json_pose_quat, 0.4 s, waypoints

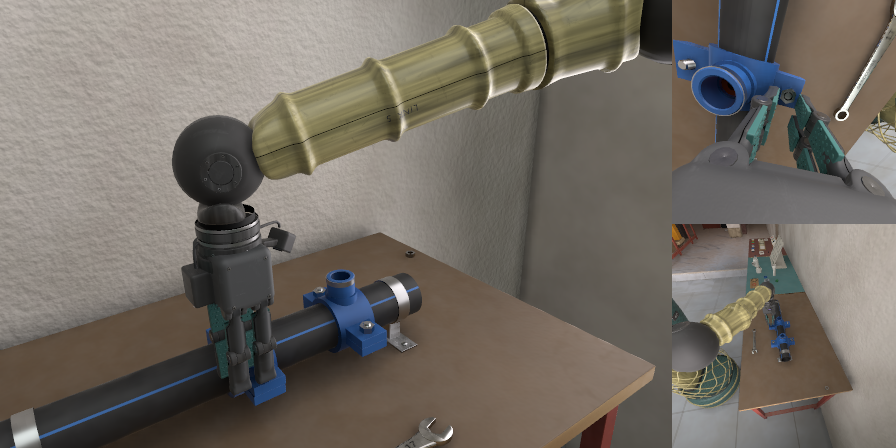R 720 36 99, -1 1 -100, -100 -5 1, 24. Camera 250 182 453, 80 -46 -37, -51 -86 -4
{"arm": {"position": [0.720, 0.036, 0.099], "rotation": [0.000, 0.725, -0.689, -0.004], "gripper": 0.024}}

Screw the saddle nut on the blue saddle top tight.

{"arm": {"position": [0.716, 0.035, 0.100], "rotation": [0.001, 0.814, -0.581, -0.004]}}
